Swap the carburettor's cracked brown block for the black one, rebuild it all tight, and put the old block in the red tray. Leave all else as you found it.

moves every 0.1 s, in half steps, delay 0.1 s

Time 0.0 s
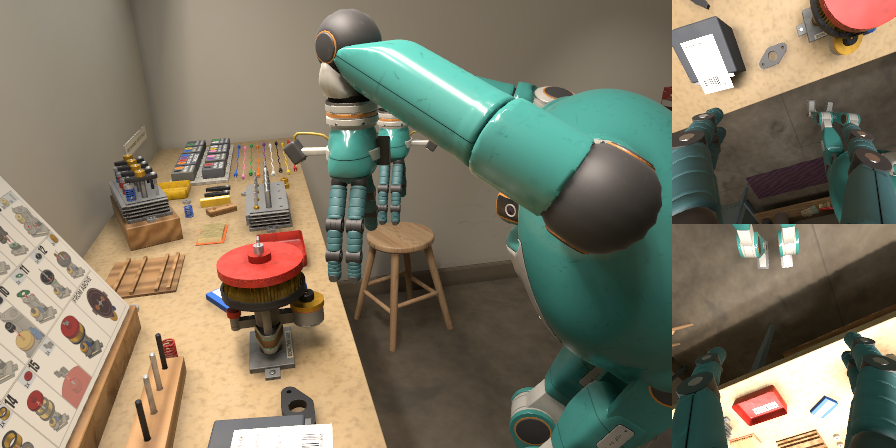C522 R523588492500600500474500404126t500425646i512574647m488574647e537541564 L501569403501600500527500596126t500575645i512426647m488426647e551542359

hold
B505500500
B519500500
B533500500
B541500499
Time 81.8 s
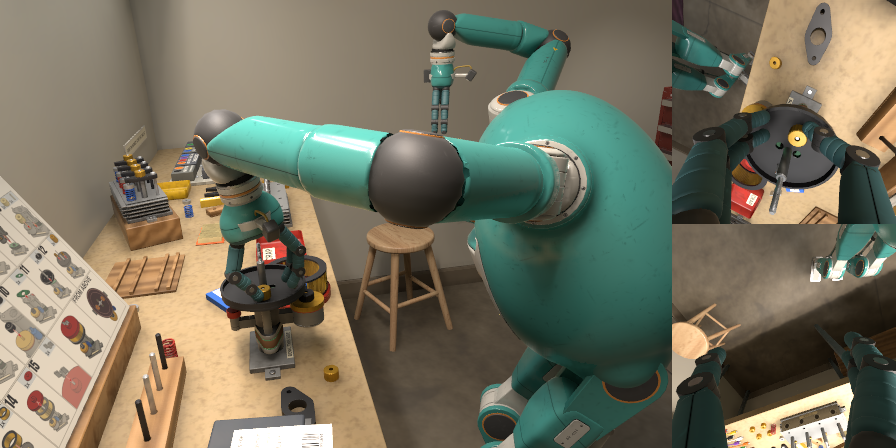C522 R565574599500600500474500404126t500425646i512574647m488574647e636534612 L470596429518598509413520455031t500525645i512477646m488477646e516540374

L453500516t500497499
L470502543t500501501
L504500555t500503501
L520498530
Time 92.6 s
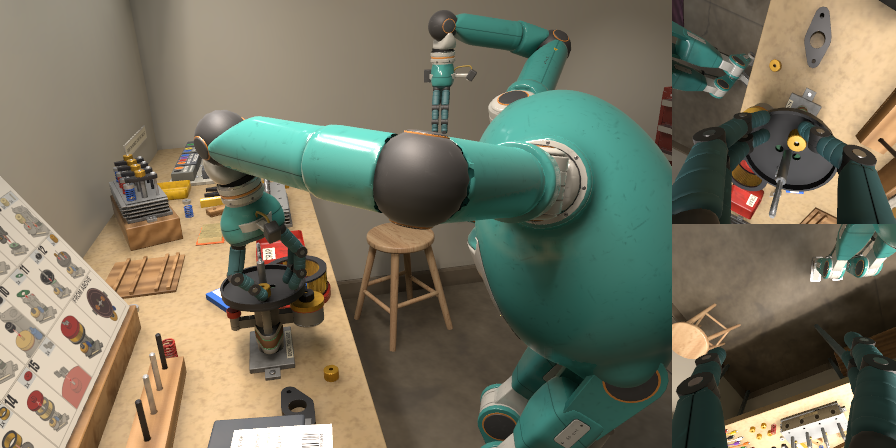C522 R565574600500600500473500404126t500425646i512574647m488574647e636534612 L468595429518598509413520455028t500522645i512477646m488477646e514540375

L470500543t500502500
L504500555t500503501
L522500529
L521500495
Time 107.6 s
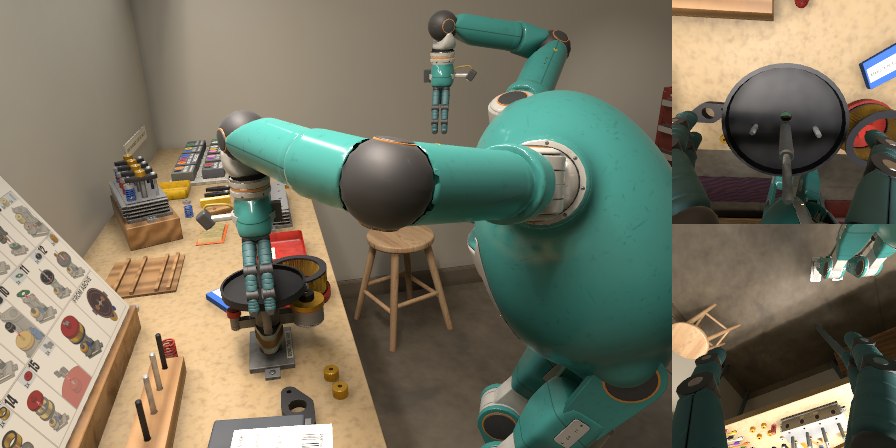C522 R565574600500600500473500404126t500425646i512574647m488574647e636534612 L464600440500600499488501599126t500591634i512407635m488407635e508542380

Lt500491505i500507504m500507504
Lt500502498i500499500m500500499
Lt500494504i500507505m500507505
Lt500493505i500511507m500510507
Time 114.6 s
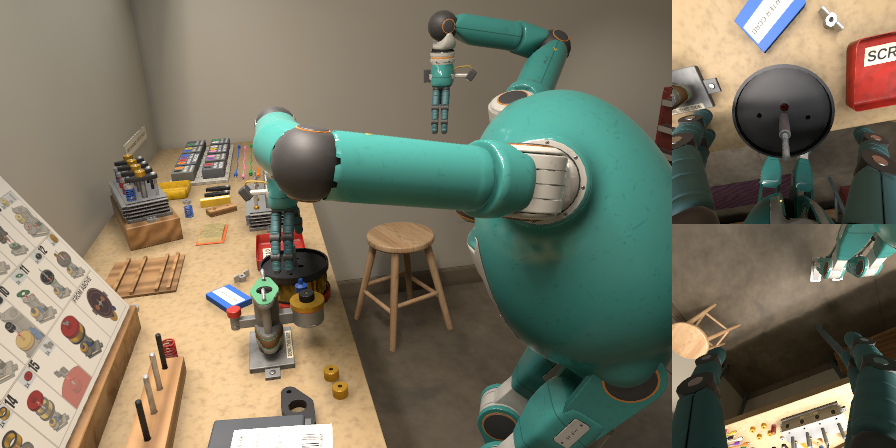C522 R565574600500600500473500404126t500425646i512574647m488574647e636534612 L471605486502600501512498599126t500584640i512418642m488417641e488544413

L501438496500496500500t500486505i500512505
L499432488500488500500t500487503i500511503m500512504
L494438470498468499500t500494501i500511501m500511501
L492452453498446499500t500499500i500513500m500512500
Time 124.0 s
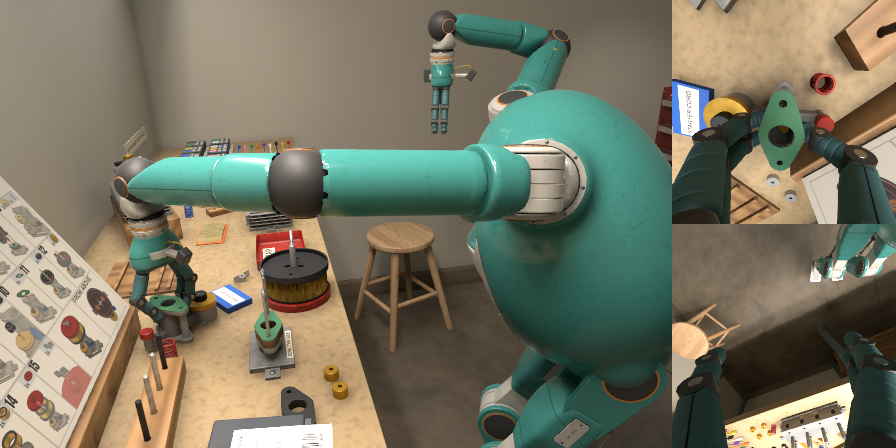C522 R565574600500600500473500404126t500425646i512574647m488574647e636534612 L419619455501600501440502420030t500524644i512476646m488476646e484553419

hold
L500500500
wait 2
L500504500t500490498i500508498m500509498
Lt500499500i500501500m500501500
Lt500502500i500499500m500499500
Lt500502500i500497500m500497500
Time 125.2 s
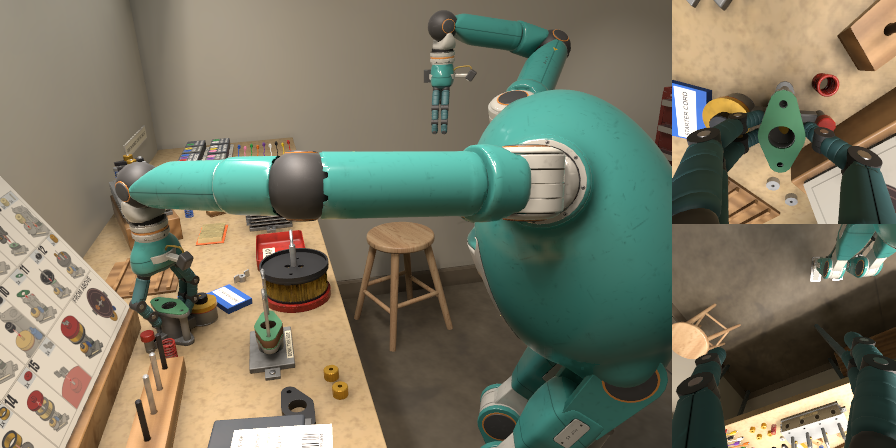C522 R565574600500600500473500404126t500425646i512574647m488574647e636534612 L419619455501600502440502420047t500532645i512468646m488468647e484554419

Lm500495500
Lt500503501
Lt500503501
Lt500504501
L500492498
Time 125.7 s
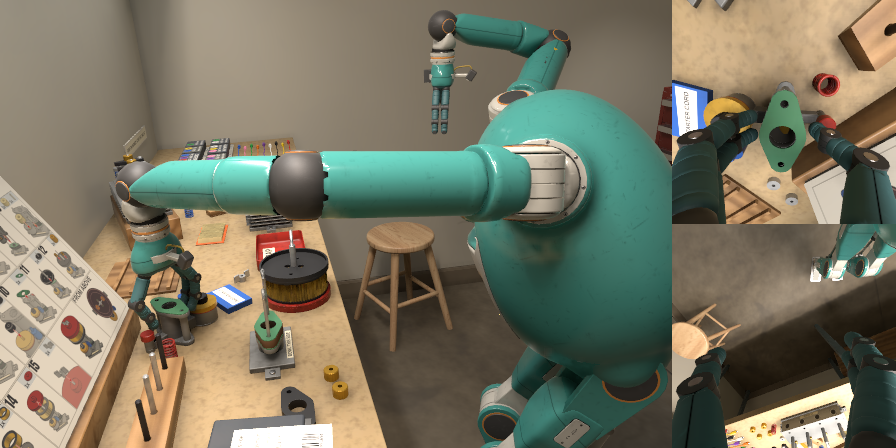C522 R565574600500600500473500404126t500425646i512574647m488574647e636534612 L419619455501600502440502420056t500536645i512463646m488463647e484554419

L500480498t500505500
L500464500t500503500
L500448502t500499500
L514436497500506500500
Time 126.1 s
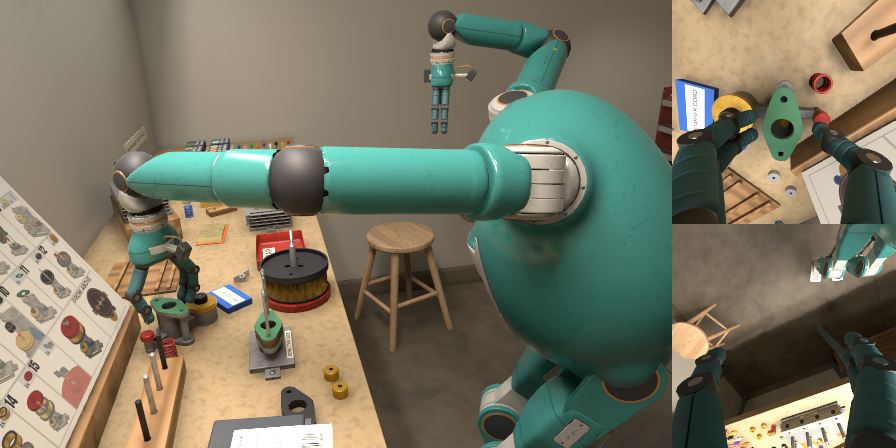C522 R565574600500600500473500404126t500425646i512574647m488574647e636534612 L419612455501600502440502420060t500540646i512463646m488463647e485550419

L534432487500518500500
L559434479500532502500e530452432
L583438470499544502500e542454413
L601446466498550500500e553462408
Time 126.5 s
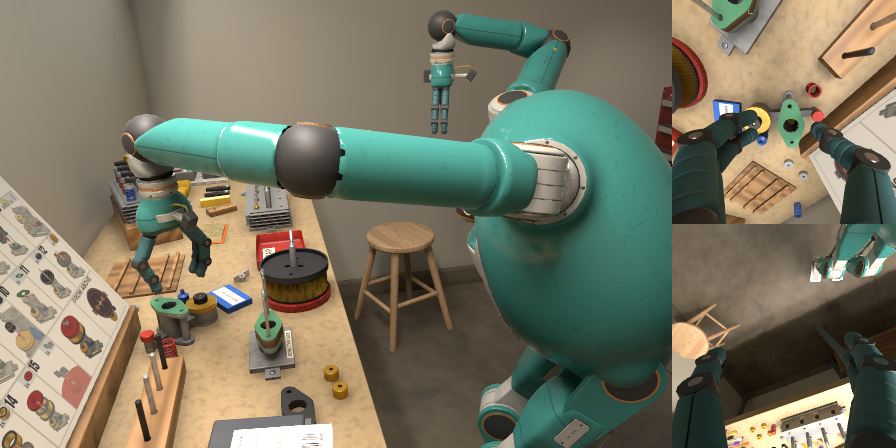C522 R565574600500600500473500404126t500425646i512574647m488574647e636534612 L431598451500600501424501436058t500539646i512463646m488463647e491541405

L607454464498554500500e554472414
L607468464498554499500e558482419
L603478465498554499500
L585492470498546499500
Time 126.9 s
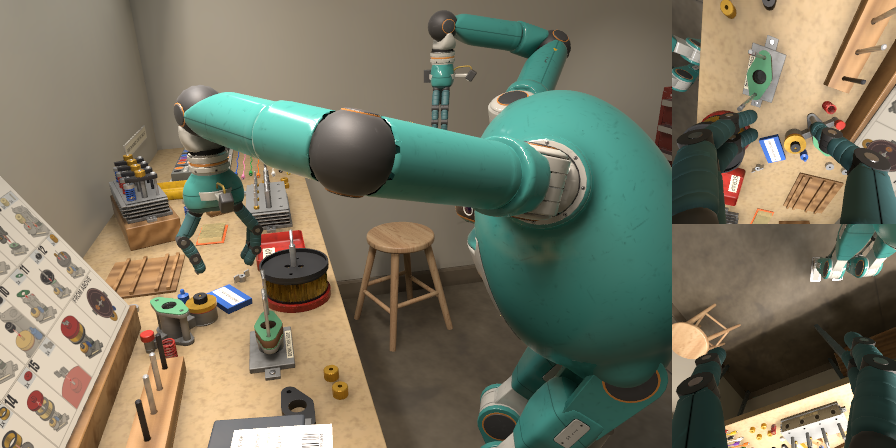C522 R565574600500600500473500404126t500425646i512574647m488574647e636534612 L454590443500600499404499471058t500539646i512463646m488463647e504536387

L562508478500532498500
L538516488500520498500
L517518494500510498500
L504512499
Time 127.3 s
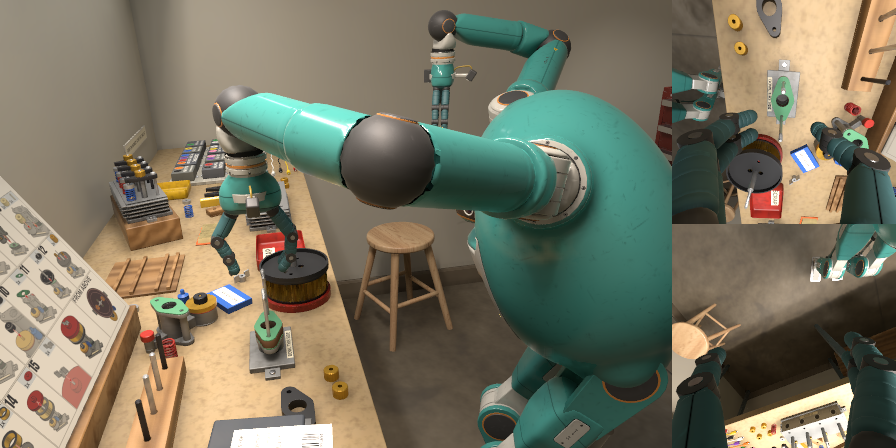C522 R565574600500600500473500404126t500425646i512574647m488574647e636534612 L464592440500600499401500488058t500539646i512463646m488463647e509537381

L500506500
hold
hold
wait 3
L498502500
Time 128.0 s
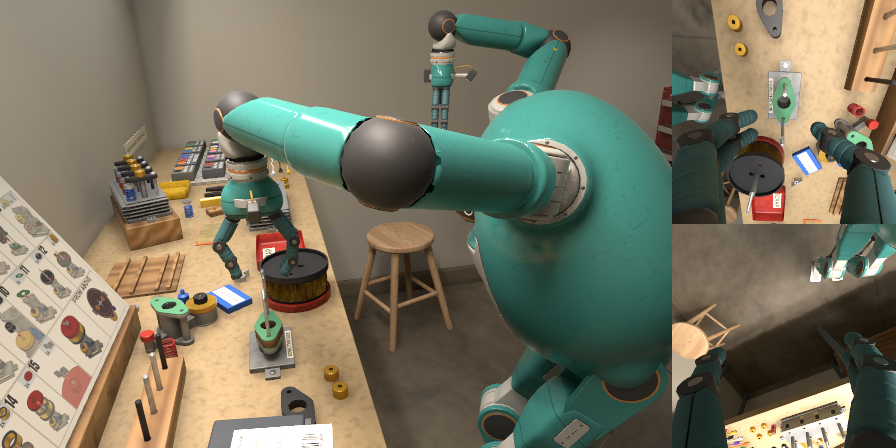C522 R565574600500600500473500404126t500425646i512574647m488574647e636534612 L464593440500600499401500488058t500539646i512463646m488463647e509537381

hold
L500502500
hold
hold
L500518498
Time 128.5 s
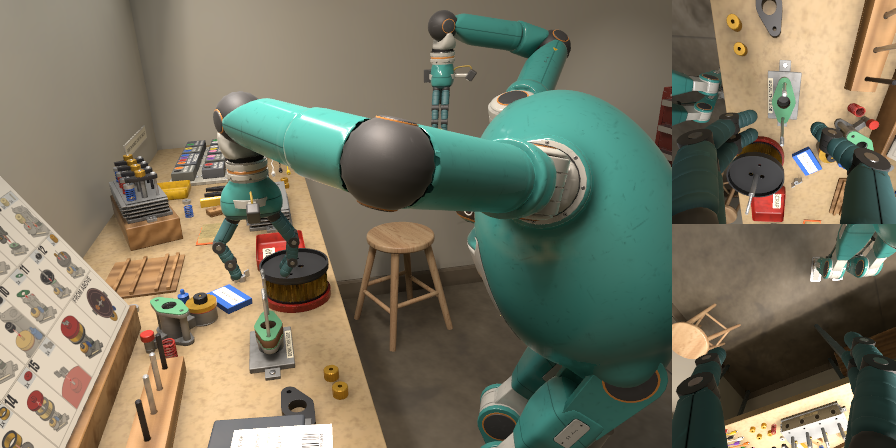C522 R565574600500600500473500404126t500425646i512574647m488574647e636534612 L463594440500600499401500488058t500539646i512463646m488463647e509537381

L500538498
L500554498
L500564500
L500568500
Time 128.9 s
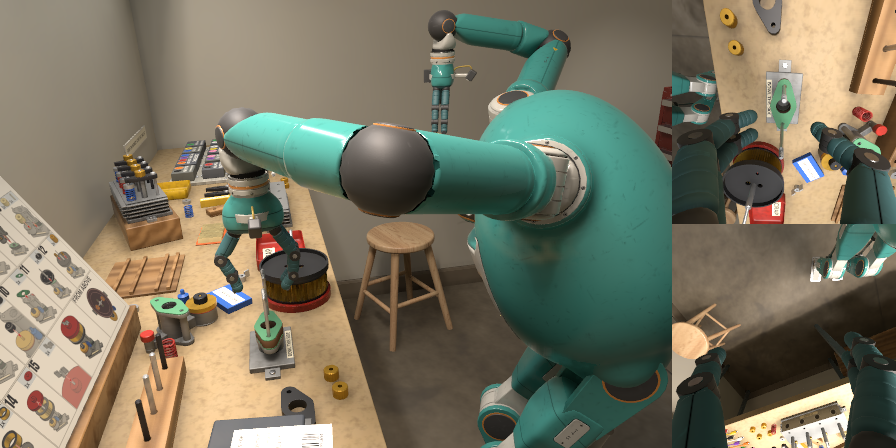C522 R565574600500600500473500404126t500425646i512574647m488574647e636534612 L463603440501600499401500488058t500539646i512463646m488463647e508540380

L500566500
L500556500e493510504
L500542500e495506503
L500526500e497502503
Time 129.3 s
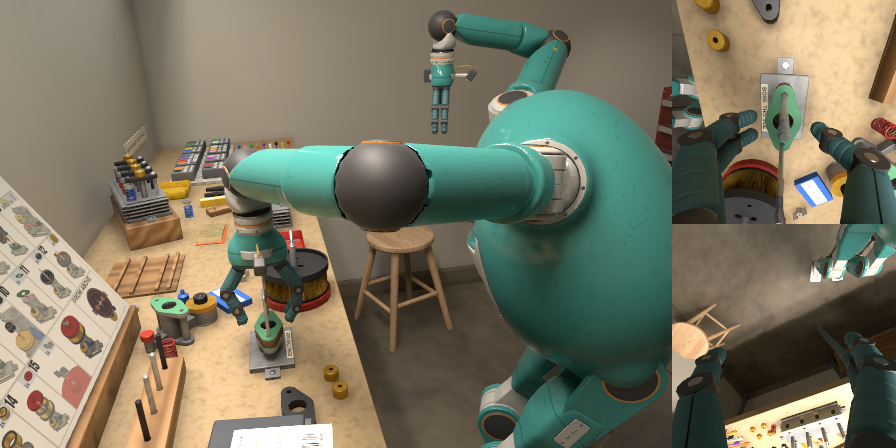C522 R565574600500600500473500404126t500425646i512574647m488574647e636534612 L464616440501600499401501488058t500539646i512463646m488463647e507543381

L500516500e498504500
L498506500
hold
L500500500
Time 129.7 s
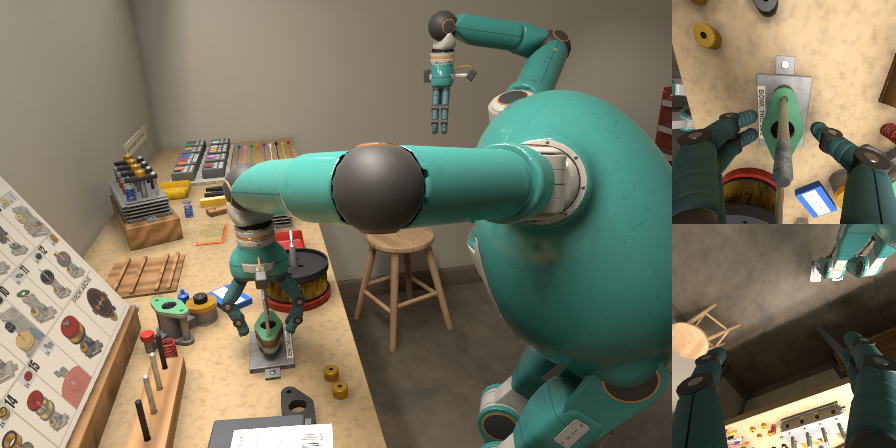C522 R565574600500600500473500404126t500425646i512574647m488574647e636534612 L463619440501600499401500488058t500539646i512463646m488463647e506544381

hold
Lt500496500i500504500m500504500
Lt500488500i500512500m500512500
Lt500488500m500512500
Lt500489500i500511500m500511500
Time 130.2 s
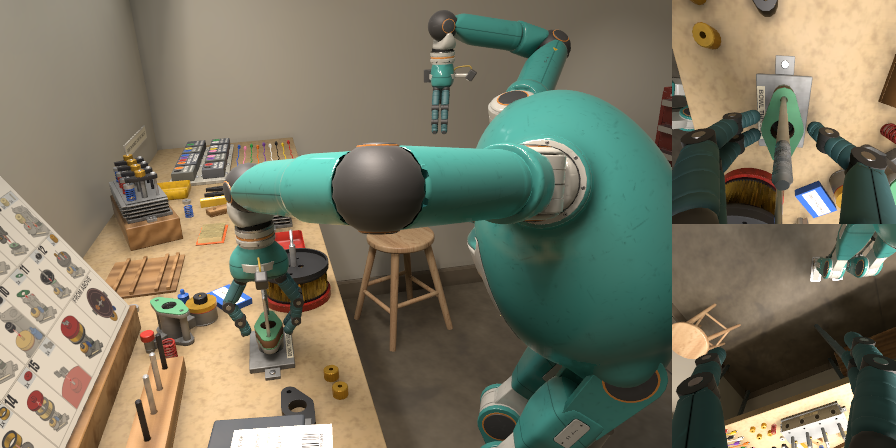C522 R565574600500600500473500404126t500425646i512574647m488574647e636534612 L464619440500600499401500488042t500530646i512471646m488471647e506544381

Lt500498499i500501500m500501499
Lt500494498i500503499m500504499
Lt500489496i500506498m500507497
Li500507498m500508498
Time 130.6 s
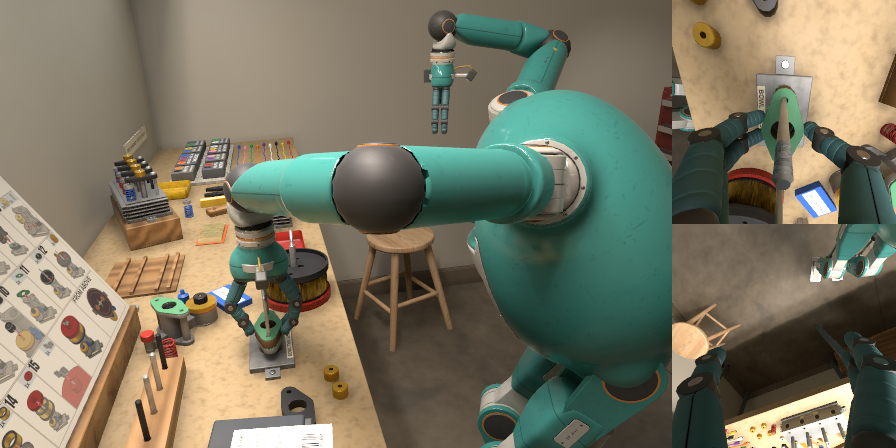C522 R565574600500600500473500404126t500425646i512574647m488574647e636534612 L463619440500600499401500488040t500528645i512472646m488471647e506544381

L500498500t500488497i500510498m500511498
L500486500m500511498
L500472500
L500458500i500509498
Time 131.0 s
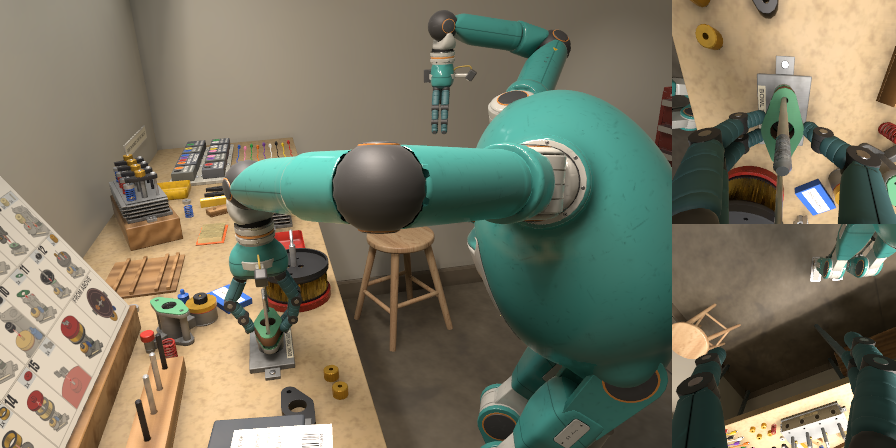C522 R565574600500600500473500404126t500425646i512574647m488574647e636534612 L464616440501600499401500488039t500528645i512473646m488472647e507543381

L500446500
L500434500
L500426500
L500422502
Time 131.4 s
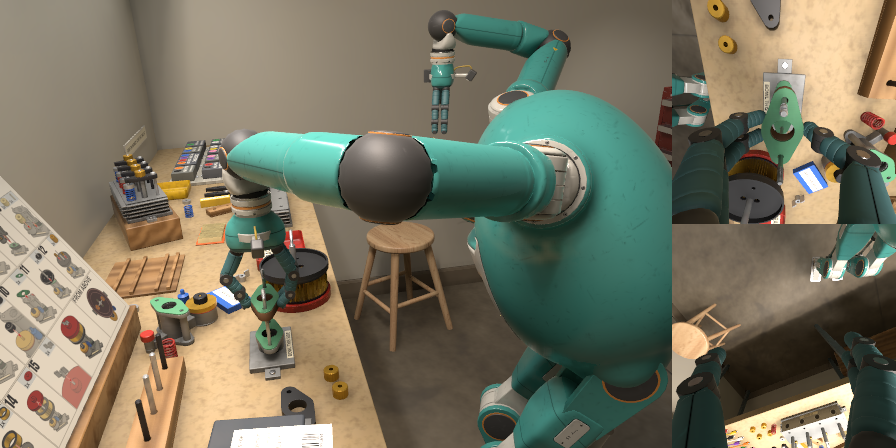C522 R565574600500600500473500404126t500425646i512574647m488574647e636534612 L463602440500600499401500488039t500528645i512473646m488472647e509540380

L500426500500502500500
L497440486500510500500
L494458469500518500500
L488476443500534500500
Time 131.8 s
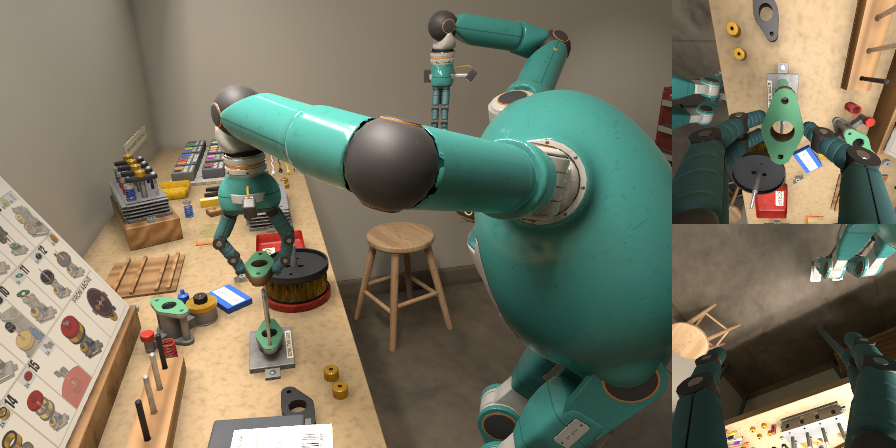C522 R565574600500600500473500404126t500425646i512574647m488574647e636534612 L463589437500600499400500495039t500528645i512473646m488472647e511537379

L484492420500548500500
L480512406498556500500
L479532402498560500500
L479554410500556500500
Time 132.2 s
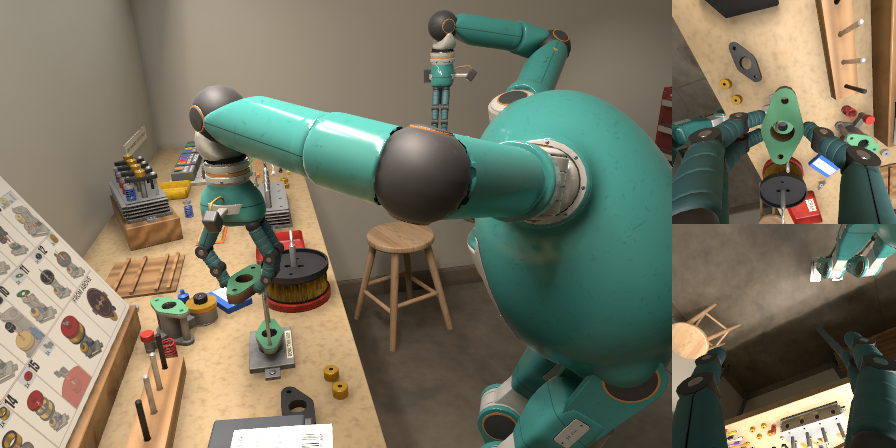C522 R565574600500600500473500404126t500425646i512574647m488574647e636534612 L459591417501600499406501534039t500528645i512473646m488472647e518540373

L483572424500548500500
L488588443498536500500
L491598463499524502500
L495598481500514502500e498510499
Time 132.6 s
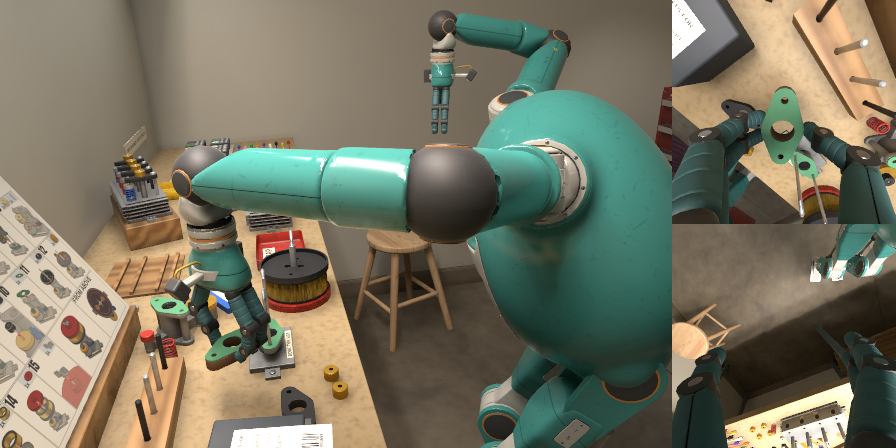C522 R565574600500600500473500404126t500425646i512574647m488574647e636534612 L456610404501600499419501559039t500528645i512473646m488472647e521543369

L498588492e491506504
L498568499
L500552500
L500534500
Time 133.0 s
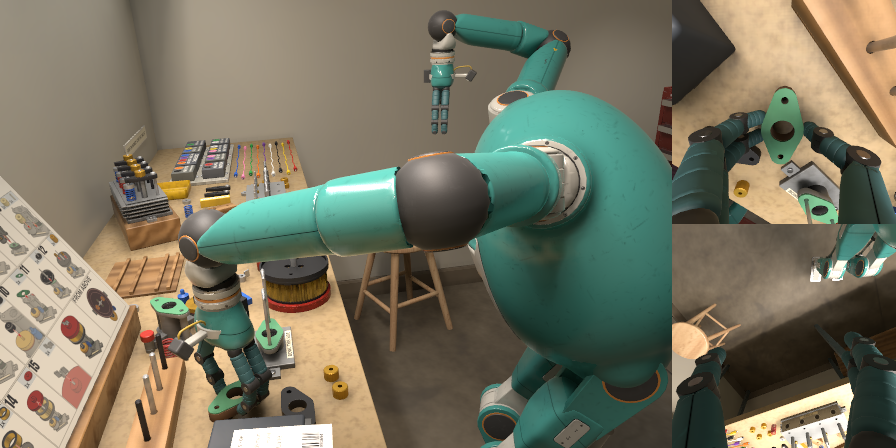C522 R565574600500600500473500404126t500425646i512574647m488574647e636534612 L456626403500600499421501561039t500528645i512473646m488472647e519545370

L500520500
hold
hold
L500504500
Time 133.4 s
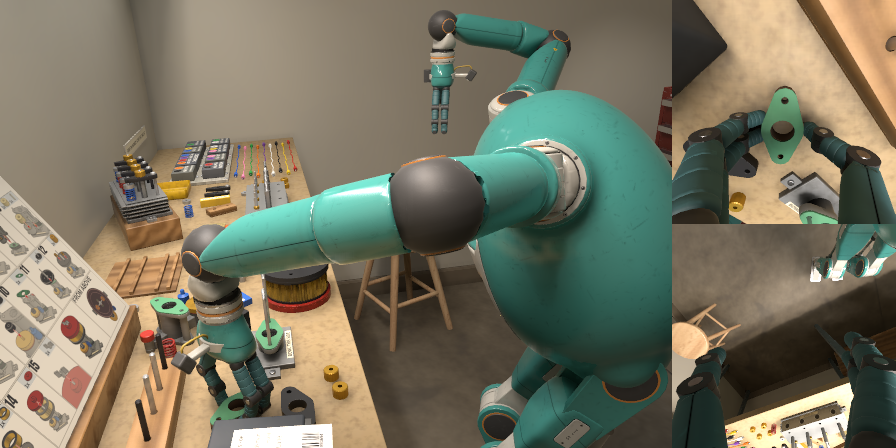C522 R565574600500600500473500404126t500425646i512574647m488574647e636534612 L456628403500600499421501561039t500528645i512473646m488472647e519545370

L500506500
hold
L500506500
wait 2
L500504500500500500500t500494499i500504499m500505499
Lt500499500i500500501m500500501
Lt500501500i500498500m500498500
Lt500503500i500497500m500497500
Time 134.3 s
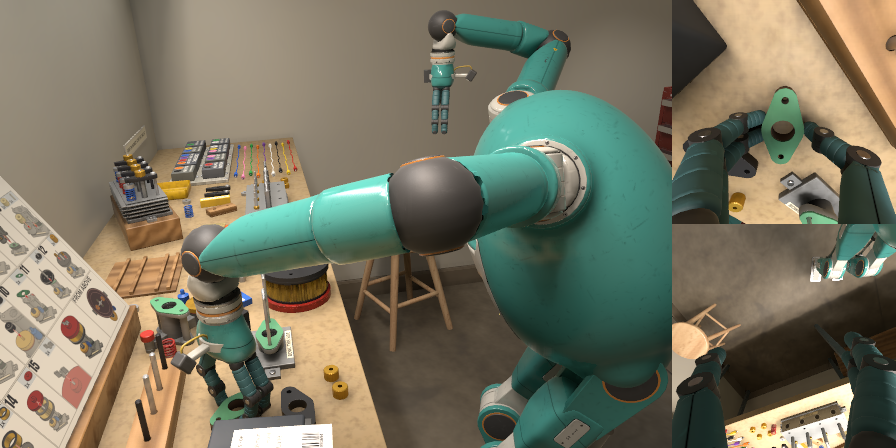C522 R565574600500600500473500404126t500425646i512574647m488574647e636534612 L456628403500600499421501561041t500530646i512472646m488471646e518545370

L502504500t500504500i500496500m500496500
L502500500t500508500i500491500m500491500
L502492500t500509499i500489500m500489500
L502480500t500506500i500490500m500489500
L502464500500498500500t500502500i500496500m500497500
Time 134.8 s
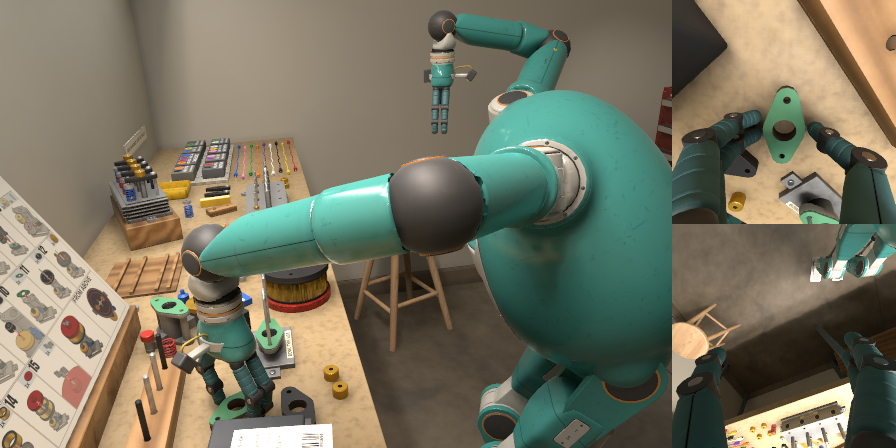C522 R565574600500600500473500404126t500425646i512574647m488574647e636534612 L456627403501600499421501561058t500538645i512464646m488463646e519545370

L504456501500494500500i500500501
L515460500500478500500i500502500m500502500
L529472499500460500500m500502500
L541484500500444500500i500501500
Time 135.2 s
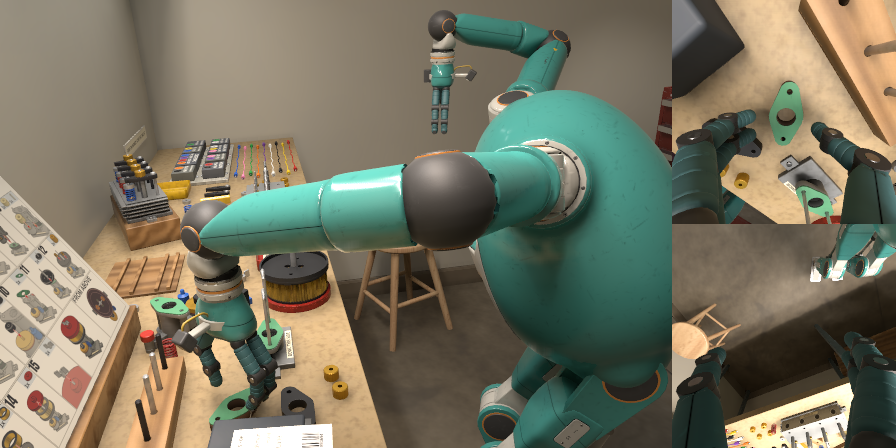C522 R565574600500600500473500404126t500425646i512574647m488574647e636534612 L458619403500600499414501551060t500539645i512462647m488461646e523543368

L548490500500434500500
L551496499500430500500
L549502500500430500500
L546506501502434500500
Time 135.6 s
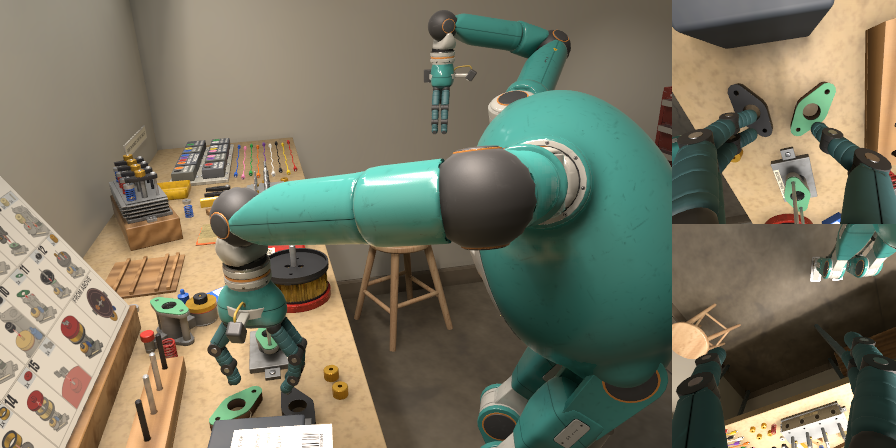C522 R565574600500600500473500404126t500425646i512574647m488574647e636534612 L469617403500600499400500504059t500539645i512463647m488462646e532542364

L539508500501442498500
L531508500500456498500
L523510500500470500500
L515510500500480500500
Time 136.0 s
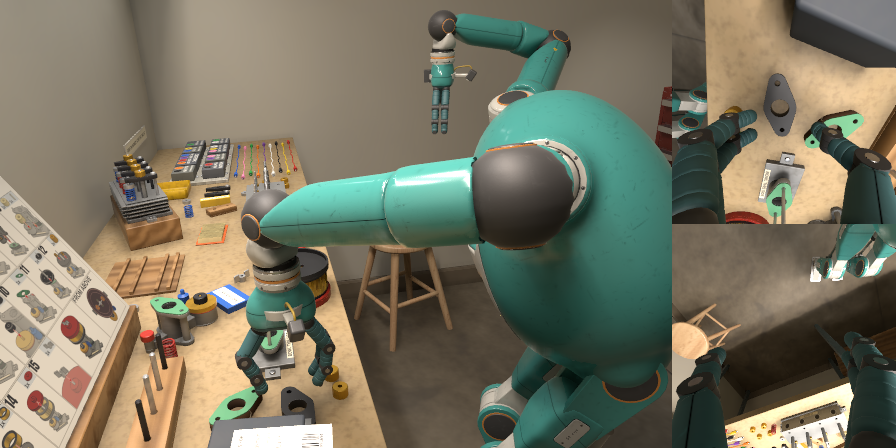C522 R565574600500600500473500404126t500425646i512574647m488574647e636534612 L477619403500600499406500466059t500539645i512463647m488462646e537541362

L508508500500488500500
L502506500
hold
hold
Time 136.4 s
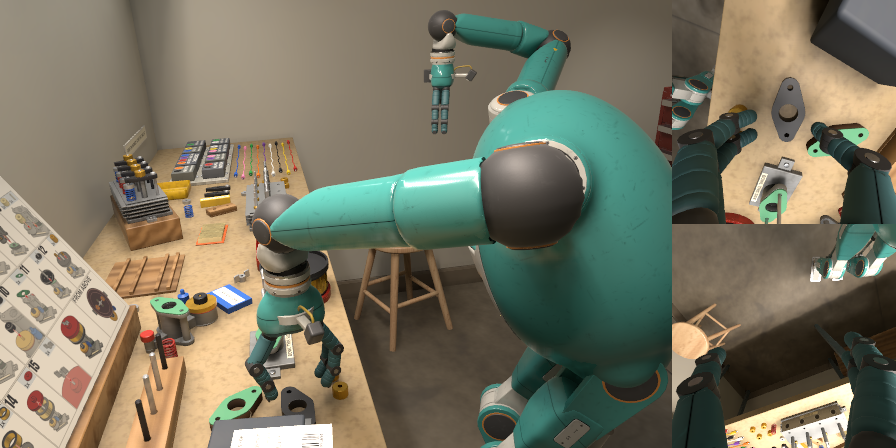C522 R565574600500600500473500404126t500425646i512574647m488574647e636534612 L478620403500600499409500459059t500539645i512463647m488462646e537541362

hold
L496512493
L493526487500502500500
L495532489
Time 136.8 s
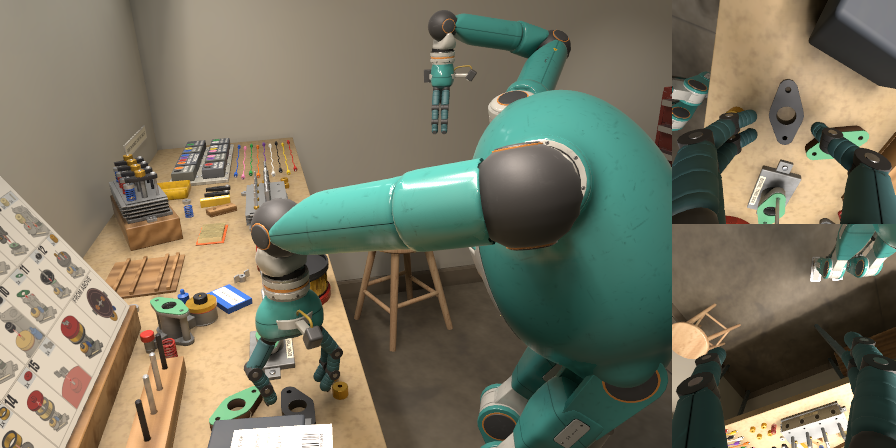C522 R565574600500600500473500404126t500425646i512574647m488574647e636534612 L477623402500600499409500459059t500539645i512463647m488462646e537542362

L497530495
L498522499
L500514500
L500506500
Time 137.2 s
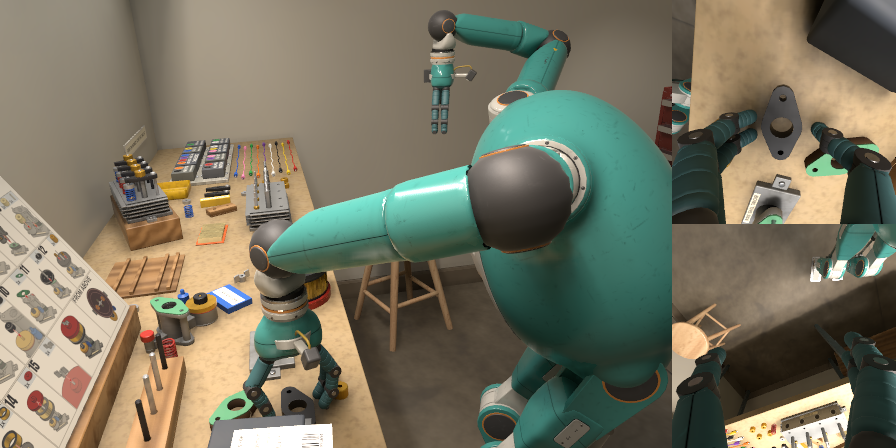C522 R565574600500600500473500404126t500425646i512574647m488574647e636534612 L477628401500600499408500460059t500539645i512463647m488462646e535542363

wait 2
Lt500492500i500508500m500508500
Lt500488500i500512500m500512500
Lt500488500i500512500m500512500
Lt500499500i500501500m500501500
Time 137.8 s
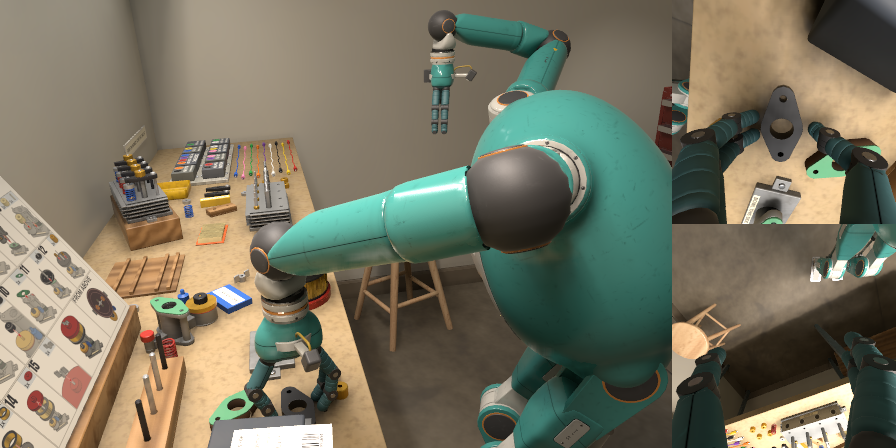C522 R565574600500600500473500404126t500425646i512574647m488574647e636534612 L477628401500600499408500460044t500531646i512470647m488470647e535542363

Lt500496499i500503499m500502499
Lt500491497i500506498m500506498
Lt500487497i500509498m500509498
Lt500489497i500509498
L500492500t500489497i500510498m500510498
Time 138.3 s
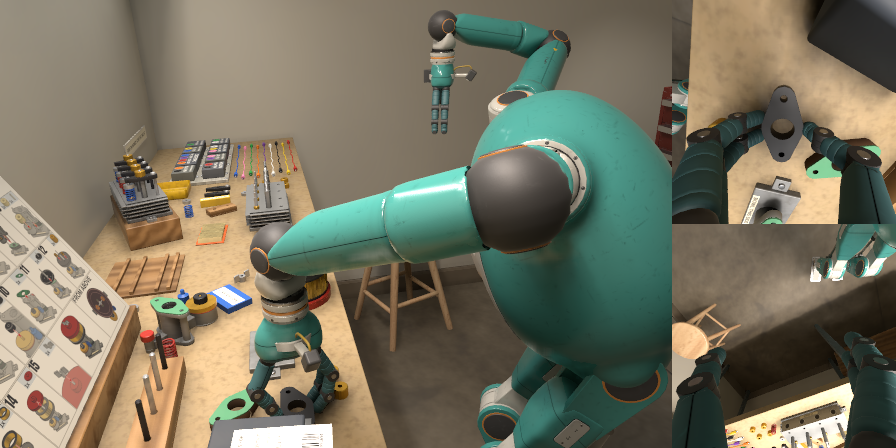C522 R565574600500600500473500404126t500425646i512574647m488574647e636534612 L477628401500600499408500460039t500528645i512472646m488472646e535542363

L500480500
L500462500t500489497
L502446500
L499432504500502498500
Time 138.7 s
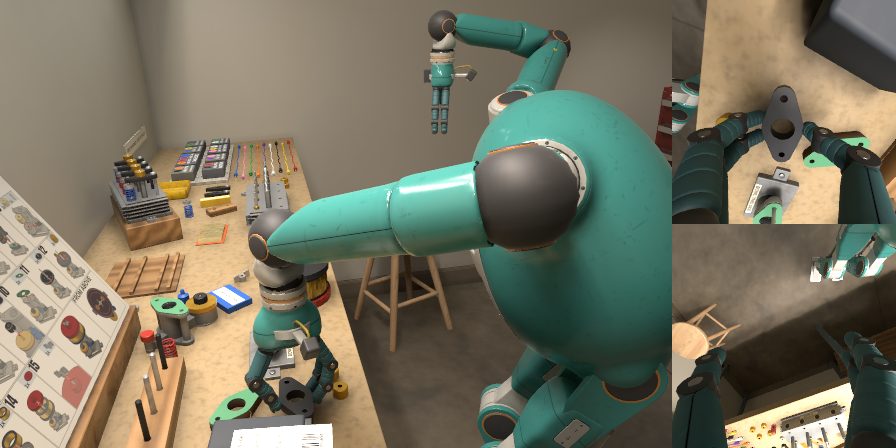C522 R565574600500600500473500404126t500425646i512574647m488574647e636534612 L477620401500600499409499460039t500528645i512472646m488472646e538541362

L497422513500504498500
L491414529500506500500
L486408549500508500500
L480412569500512500500
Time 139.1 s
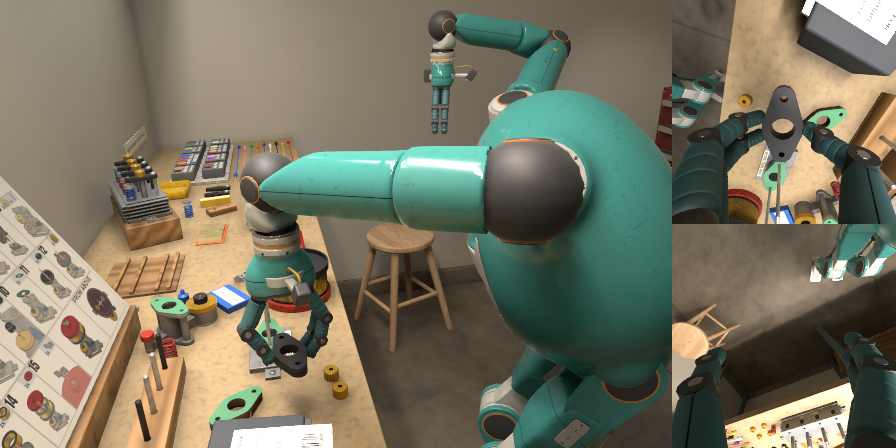C522 R565574600500600500473500404126t500425646i512574647m488574647e636534612 L475602407500600499407500464039t500528645i512472646m488472646e535540363

L474422583500516500500
L470436592500518498500e421486547
L468448599500518498500
L468462601500518500500
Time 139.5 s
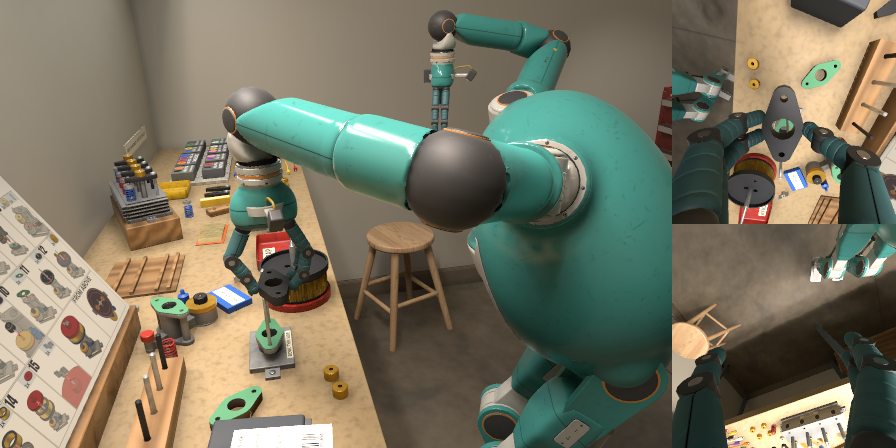C522 R565574600500600500473500404126t500425646i512574647m488574647e636534612 L468587427500600498403500476039t500528645i512472646m488472646e519538373

L470484599500518500500
L473504581500514502500
L481524556500510502500
L491530531502506500500
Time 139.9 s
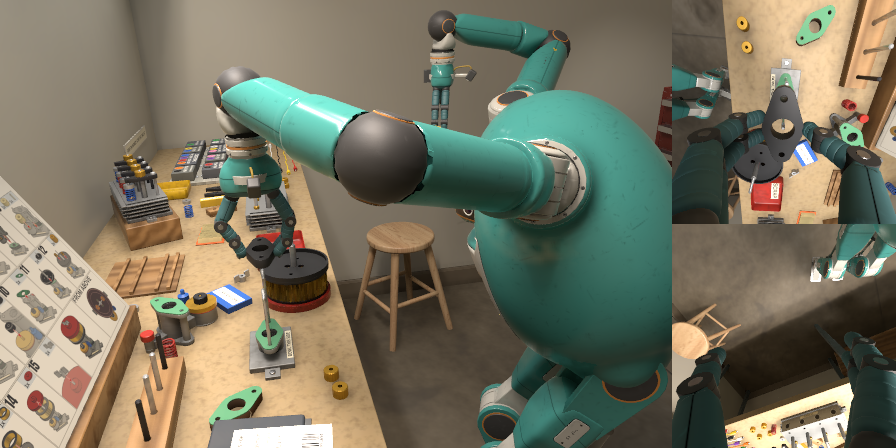C522 R565574600500600500473500404126t500425646i512574647m488574647e636534612 L463587445500600498401500486039t500528645i512472646m488472646e506537385

L497526511
L499516502
hold
hold
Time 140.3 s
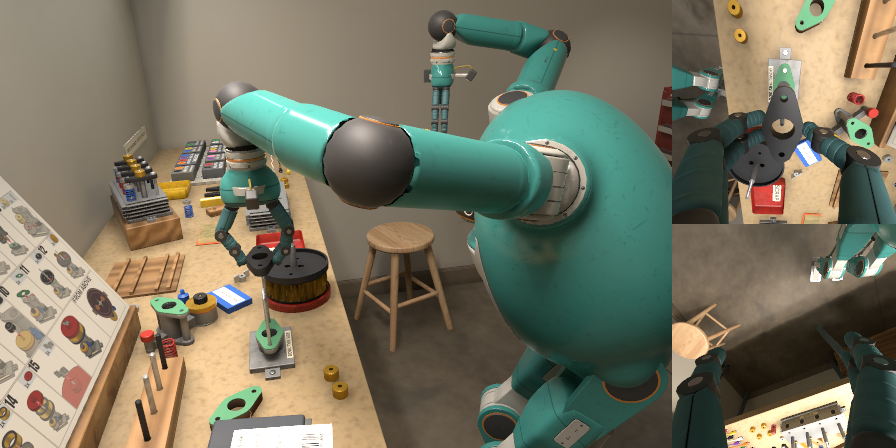C522 R565574600500600500473500404126t500425646i512574647m488574647e636534612 L462591446500600499401500488039t500528645i512472646m488472646e505538385

hold
L501502487
L504504474500502502500
L505506470
L504508476
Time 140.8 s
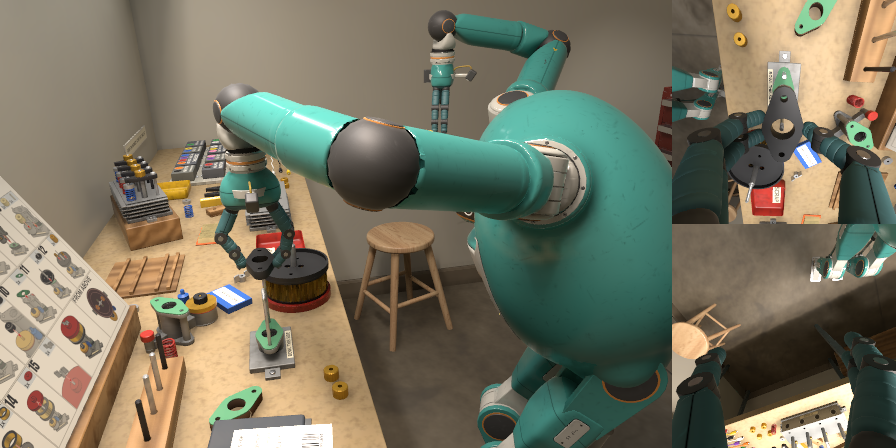C522 R565574600500600500473500404126t500425646i512574647m488574647e636534612 L463592443500600499401499488039t500528645i512472646m488472646e507539382

L502512485
L500514494498500500500
L500512498
L500510500
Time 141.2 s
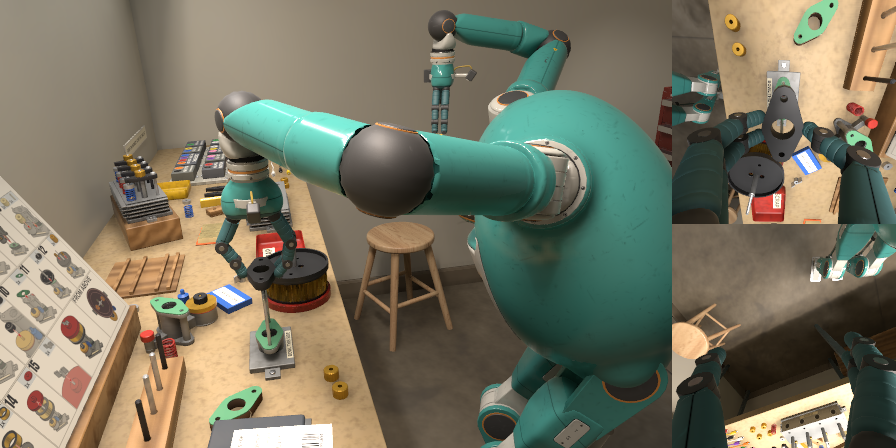C522 R565574600500600500473500404126t500425646i512574647m488574647e636534612 L463594440499600498401499488039t500528645i512472646m488472646e508539381

L500506500
hold
hold
L500516500
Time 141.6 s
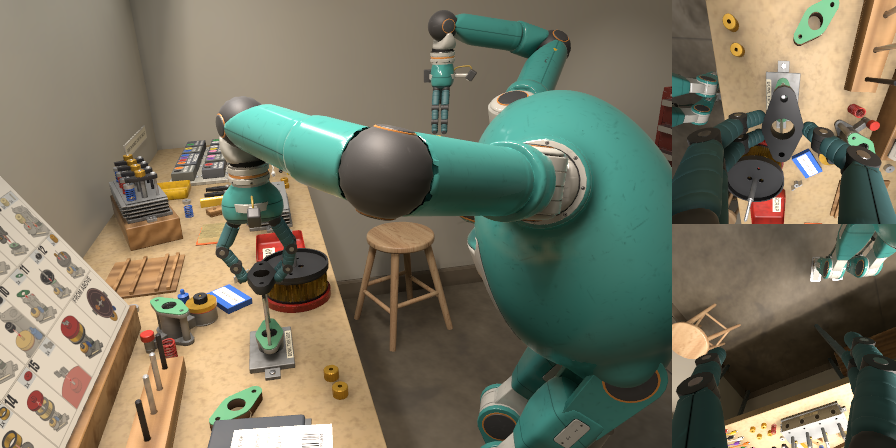C522 R565574600500600500473500404126t500425646i512574647m488574647e636534612 L463595440499600498401499488039t500528645i512472646m488472646e508540381

L500534500
L500550500
L500558500
L500564500e498508499
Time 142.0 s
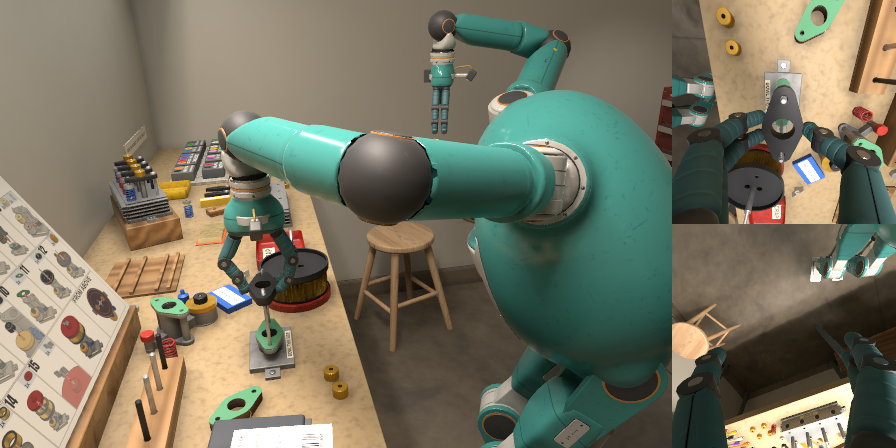C522 R565574600500600500473500404126t500425646i512574647m488574647e636534612 L463604440499600498401499489039t500528645i512472646m488472646e508542380

L500562498
L500552500
L500542500
L500528500
